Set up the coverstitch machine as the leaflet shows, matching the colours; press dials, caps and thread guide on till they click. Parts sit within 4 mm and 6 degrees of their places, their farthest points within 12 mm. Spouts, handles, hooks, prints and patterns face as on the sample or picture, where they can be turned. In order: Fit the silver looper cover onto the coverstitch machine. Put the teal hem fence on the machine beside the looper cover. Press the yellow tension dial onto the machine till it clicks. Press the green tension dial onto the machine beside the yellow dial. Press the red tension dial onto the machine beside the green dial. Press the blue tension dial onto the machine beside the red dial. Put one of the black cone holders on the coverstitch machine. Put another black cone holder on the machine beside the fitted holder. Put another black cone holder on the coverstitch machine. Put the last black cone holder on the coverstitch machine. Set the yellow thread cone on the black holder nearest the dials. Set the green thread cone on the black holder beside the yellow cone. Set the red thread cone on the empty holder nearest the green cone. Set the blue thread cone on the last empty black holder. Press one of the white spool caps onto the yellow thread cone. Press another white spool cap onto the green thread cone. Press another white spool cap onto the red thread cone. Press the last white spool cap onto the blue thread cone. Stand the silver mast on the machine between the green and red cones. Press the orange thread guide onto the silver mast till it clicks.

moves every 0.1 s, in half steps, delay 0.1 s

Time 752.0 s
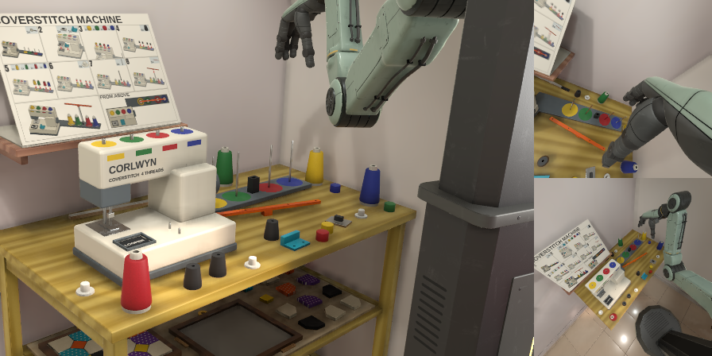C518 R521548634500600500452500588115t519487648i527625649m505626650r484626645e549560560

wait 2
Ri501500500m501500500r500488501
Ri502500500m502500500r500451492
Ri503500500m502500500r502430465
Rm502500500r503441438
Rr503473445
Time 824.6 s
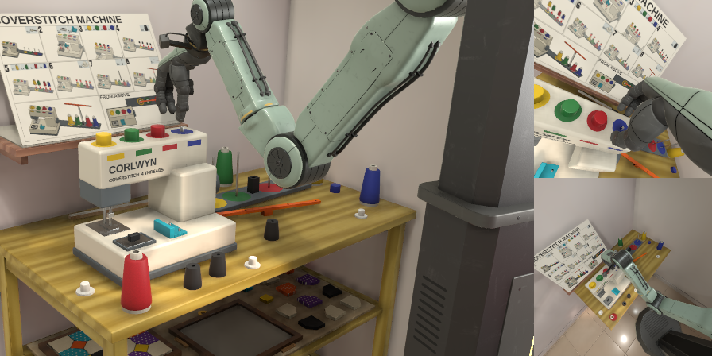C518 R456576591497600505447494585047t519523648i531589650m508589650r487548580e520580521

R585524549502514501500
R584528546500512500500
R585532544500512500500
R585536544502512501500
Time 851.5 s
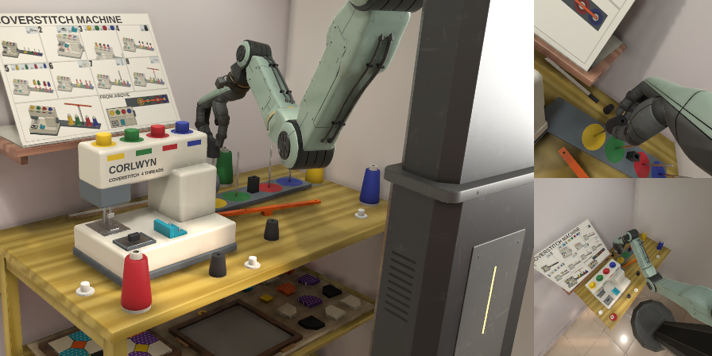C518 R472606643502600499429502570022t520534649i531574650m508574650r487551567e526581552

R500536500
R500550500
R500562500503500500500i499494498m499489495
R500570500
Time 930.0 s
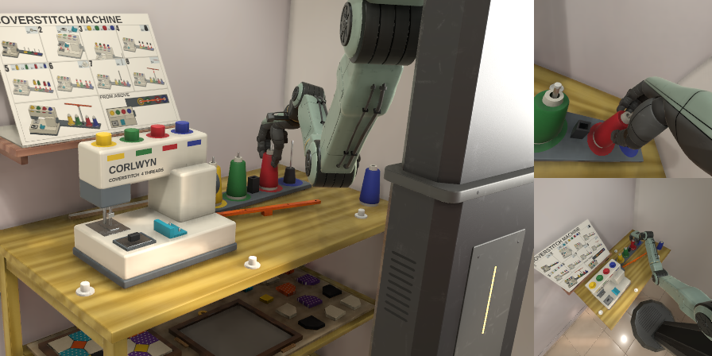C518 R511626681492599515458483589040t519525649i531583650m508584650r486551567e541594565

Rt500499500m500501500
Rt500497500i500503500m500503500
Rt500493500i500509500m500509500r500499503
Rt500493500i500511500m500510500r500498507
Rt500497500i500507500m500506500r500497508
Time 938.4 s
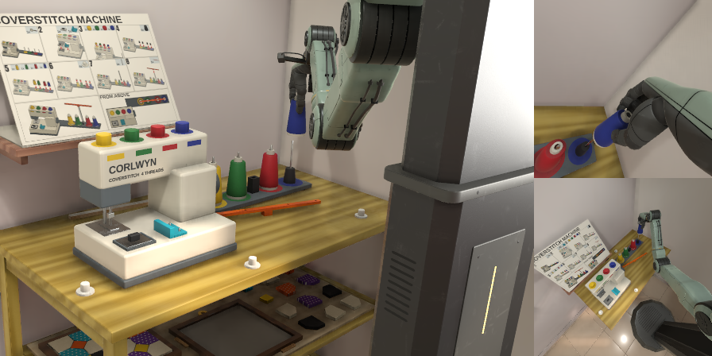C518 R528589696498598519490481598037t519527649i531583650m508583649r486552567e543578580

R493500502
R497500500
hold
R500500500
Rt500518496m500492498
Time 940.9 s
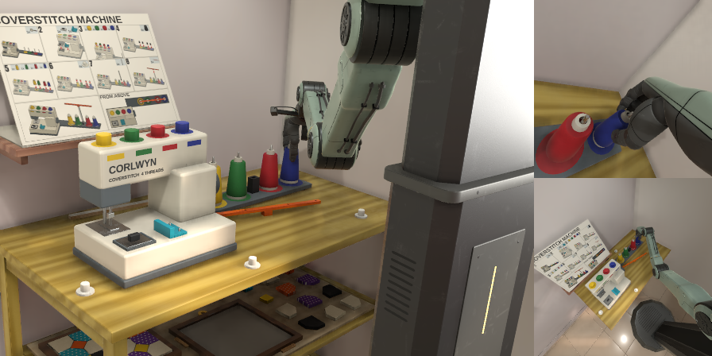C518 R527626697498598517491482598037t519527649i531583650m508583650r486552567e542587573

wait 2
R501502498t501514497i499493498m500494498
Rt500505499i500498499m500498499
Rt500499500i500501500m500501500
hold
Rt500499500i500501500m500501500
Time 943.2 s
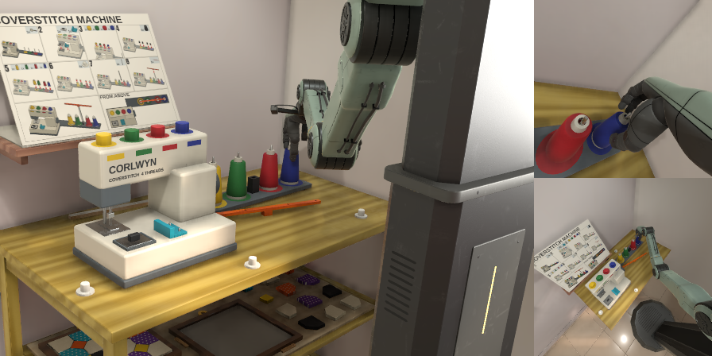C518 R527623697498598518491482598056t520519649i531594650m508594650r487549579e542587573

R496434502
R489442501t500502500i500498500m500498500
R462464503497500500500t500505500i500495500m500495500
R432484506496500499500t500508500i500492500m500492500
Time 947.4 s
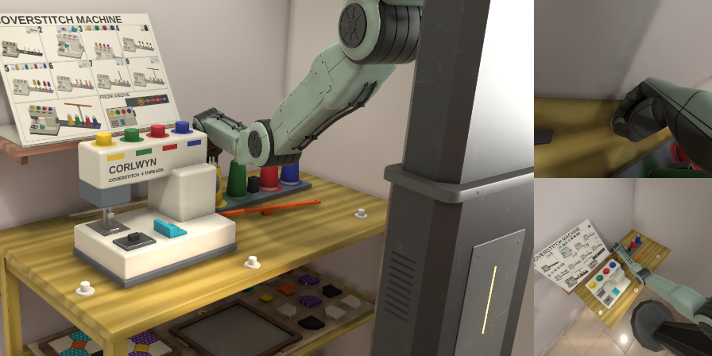C518 R461649675499599510491490599012t520540649i531569650m508571650r487548580e511585565

Ri500494500
Ri500494500
Rt501506498i500499498m500498499r500500499
Rt501512497i499498498m500496498r500500497
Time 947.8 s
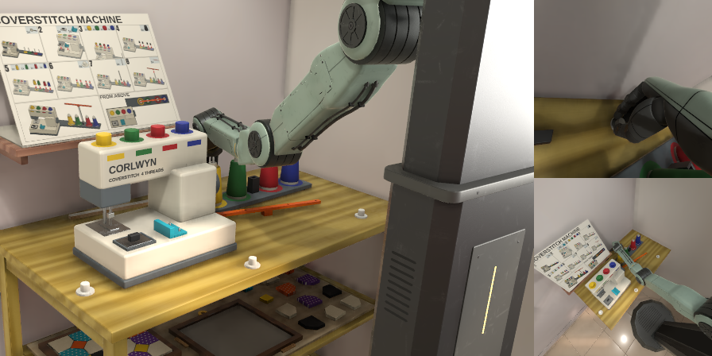C518 R461649675499599510491490599010t519539649i531565651m508571650r487548580e511585565

Rt502510498i499499499m500497499r500500496
Rt501509498i499497499m500496499
Ri499495498r500500497
R500494500m500495498r500500497
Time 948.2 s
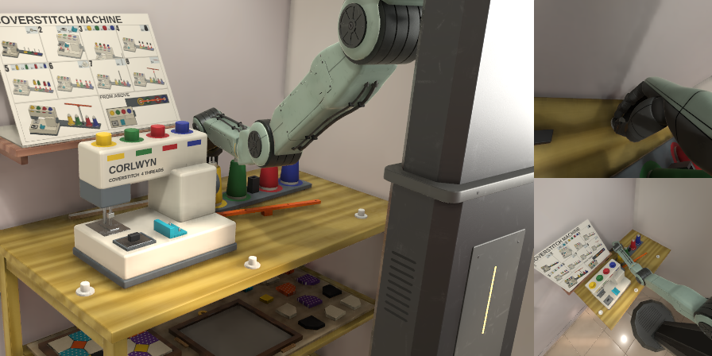C518 R461649675499599510491490599008t520542649i531567650m508571650r487548575e511585565

R500488500r500500497
R500484500r500501497
R503480500r500501497
R512478501499498502500
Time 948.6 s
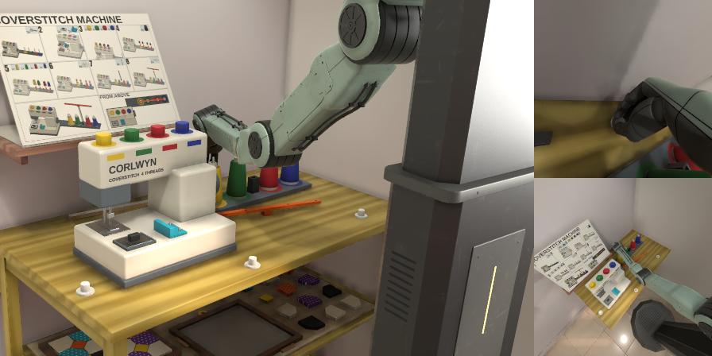C518 R461646675499599510491490599008t520542649i531566650m508571650r487549572e511585565

R522478504499496502500r500501497
R527476501500494503500
R529472495499494502500
R527470491499494502500t501509497r500502499
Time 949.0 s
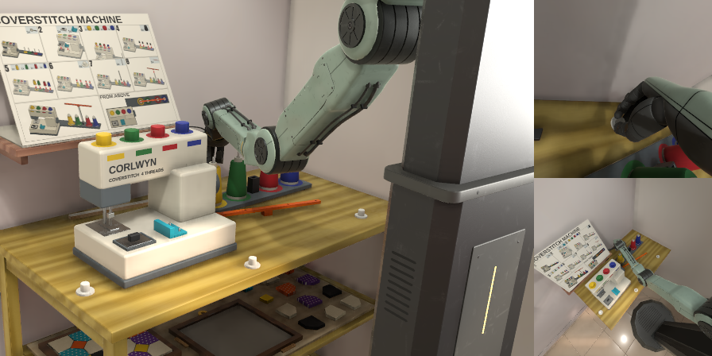C518 R466641675497599510488490599008t520542649i531566650m508571650r487550569e514588564

R520466488499494502500t501510497m499495498
R518464481t501511496i499495498m499494497
R513456477500496500500t501512496
R508456473498494499500i499494498m500493497
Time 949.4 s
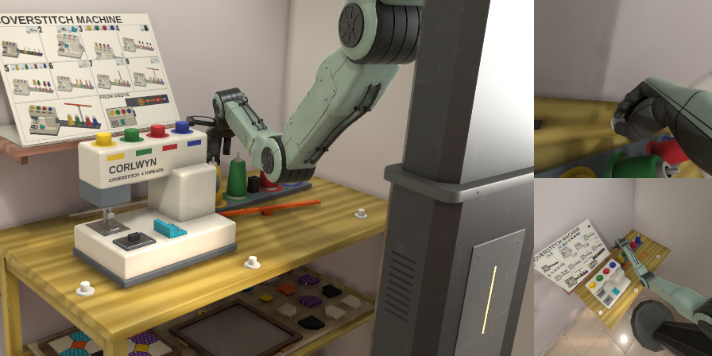C518 R471631671496599510483490598007t520542648i531566649m508570649r487552568e519593560

R503454470
R501452466498496499500
R502450461
R503442454500496500500
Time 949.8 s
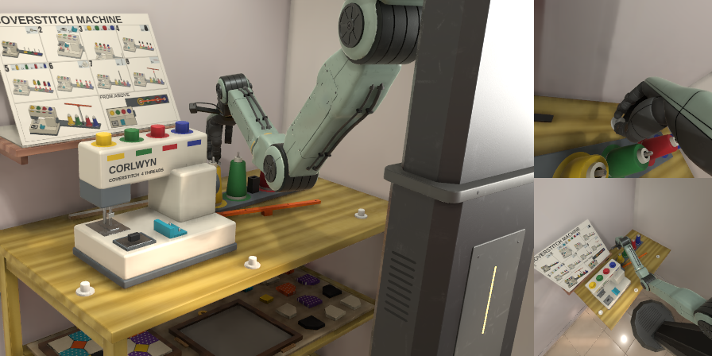C518 R472622664496599509480490598007t520542648i531566650m508570649r487552568e520595557

R503440447500494500500
R502442438500494497500
R500450434500494497500
R500470442
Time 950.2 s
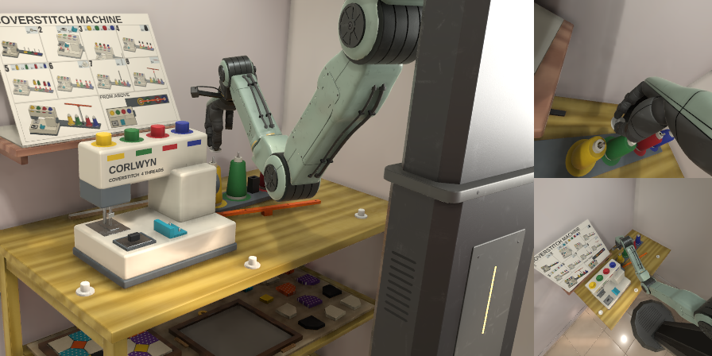C518 R473609652497599511477489597007t520542648i531566650m508570649r487552568e520599553

R499488456498496499500
R498498470
R499502482
R499504489t501508498i499496499m500495498r500500499
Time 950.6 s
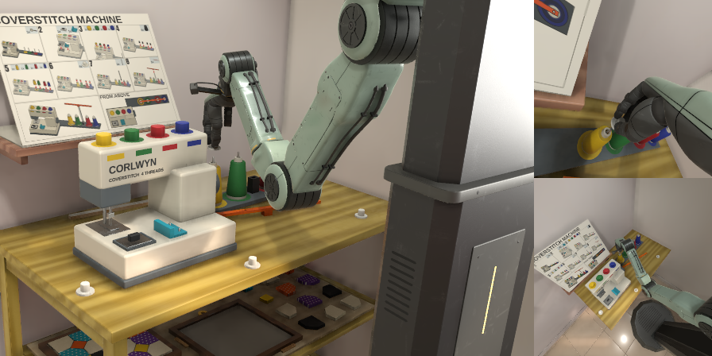C518 R472606643497599511474489596007t520542648i531566650m508570649r487552568e521602548

R498504493
R500502497
R501500498
hold
hold
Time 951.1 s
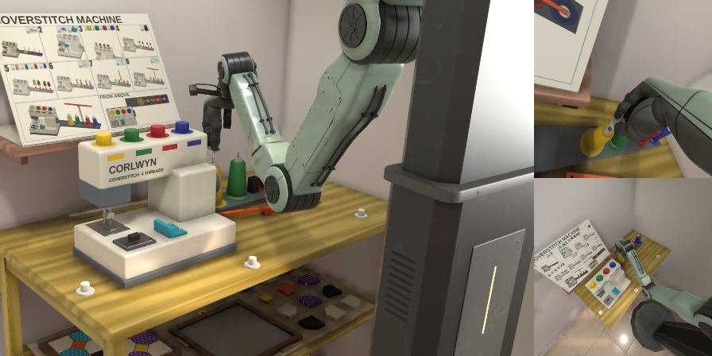C518 R472607642497599510474490596007t520541649i531566650m508570649r487552567e521603547

R500508500
R500518500
R500520500
R500518500
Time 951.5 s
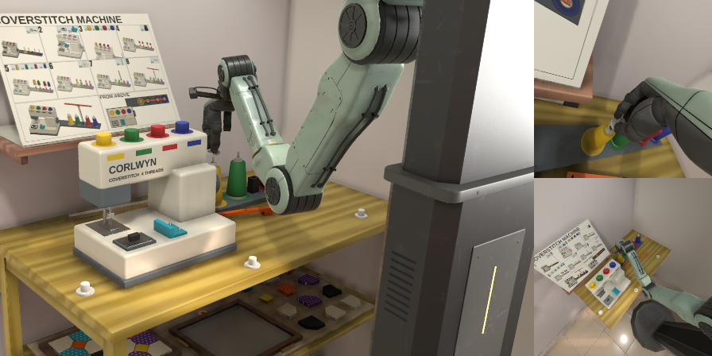C518 R472609642497599510474490596007t520541649i531566650m508570649r487552567e521603546

R500516500
R500518500
R500520500
R500522500
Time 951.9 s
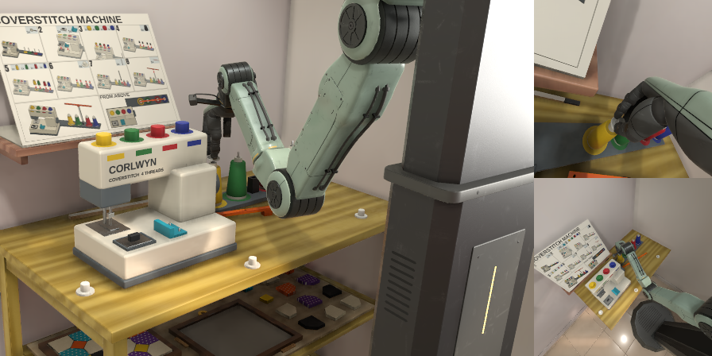C518 R472613642497599510474490596007t520541649i531566650m508570649r487552567e522604545

R500524500498500499500
R500528500497500498500
R500536500t501511497i498495498
R500542500494500498500t501513496
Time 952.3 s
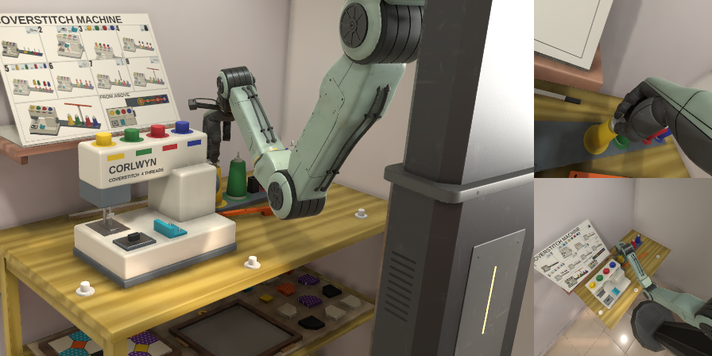C518 R472616642497599510474490596007t520541648i531565650m508570649r487552567e522605544

R500544503m500494498
R500544503
R502542501
R502538501497500498500
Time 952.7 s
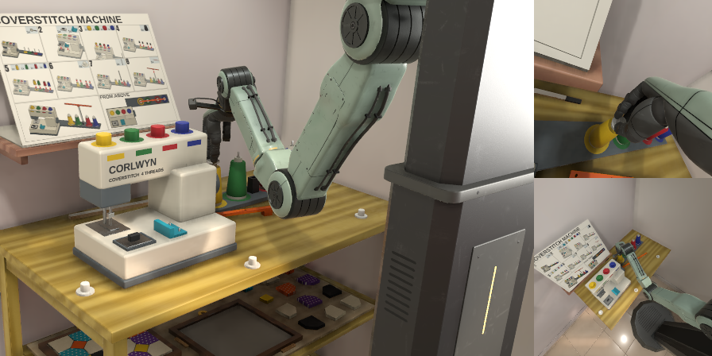C518 R472616642497600509474491596007t519542648i531566650m508570649r487552567e522604544

R502524501498500499500
R500510500501500498500
R500500500
R500492500
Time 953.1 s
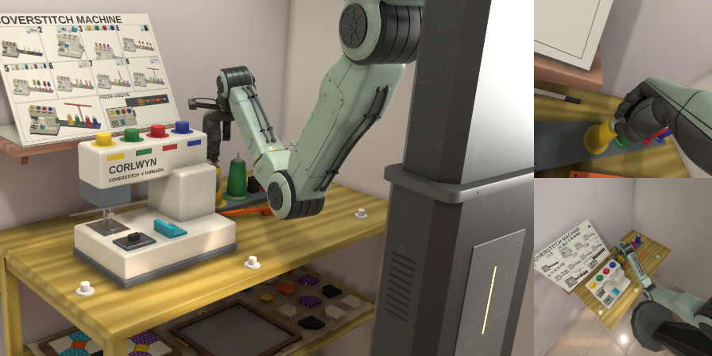C518 R472615642498599510474490596007t520542648i531566650m508570649r487552567e522605544

R502492501m499494498
R502492501502500501500t501508498i499496498m499495498
Rt501510497i499495498
Rt501511497m500495498
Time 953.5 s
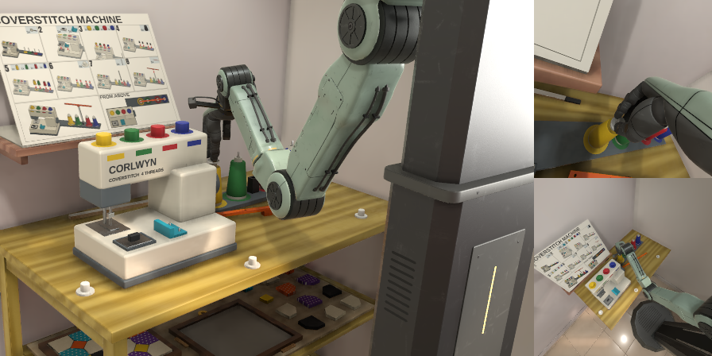C518 R472615642498600510474490596008t520542648i531566650m508570650r487552567e522605544

Rt501513496i499494498m500494497
hold
Rt501510497i499496498m500495498
Rt500503499i499499499m500499499
Rt500499500i500501500m500501500
R500494500i500501500
Ri500501500m500501500
Rt500500499i500501500m500502500
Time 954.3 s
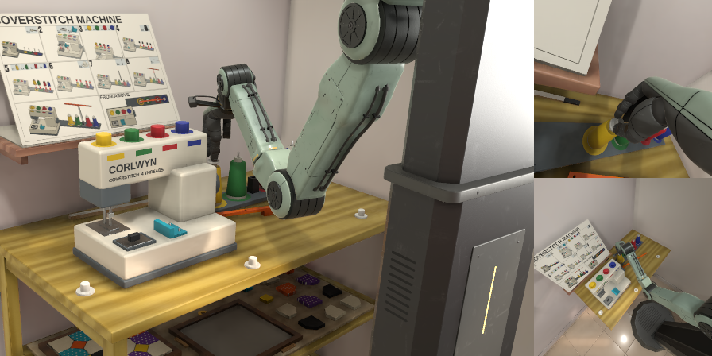C518 R472614642497599510474489596010t520540649i531567650m508571650r487552567e522605544

Rt500497500i500503500m500504500
Rt500494500i500509500m500506500r500498504
Rt500493500i500510500m500506500r500497507
Rt500496500i500508500r500497509
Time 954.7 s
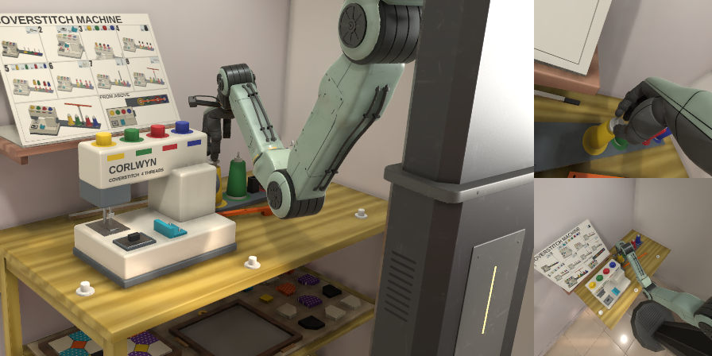C518 R472614642497599510474489596020t520536648i531573649m508576650r487551569e522605544

Rr500499507
Rr500500505
Rr500500503
hold
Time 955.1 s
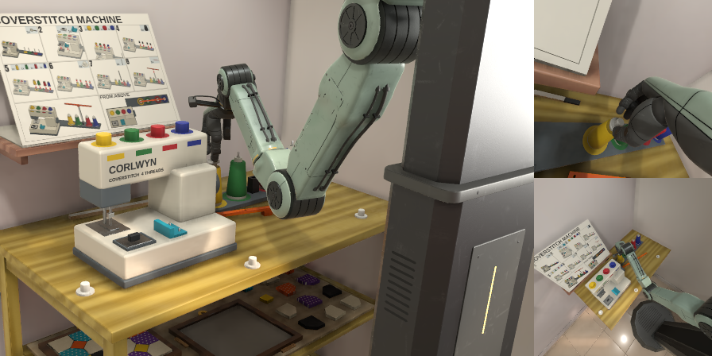C518 R472614642497599510474490596027t520533648i531579649m508579650r487549578e522605544

Rr500500501
hold
R500496500
R500488500
R500478500
R501472496
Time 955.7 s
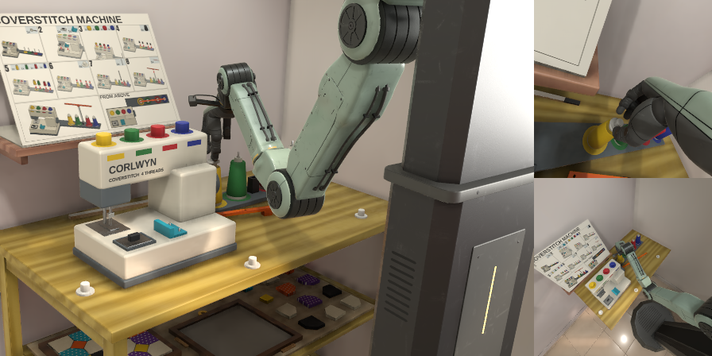C518 R472612642497599510474490596027t520533648i531579649m508579650r487549579e522604545

R505472486t500498500i500502500m500502500
R517478455504506498500
R529482421507510498500
R533486402506512499500
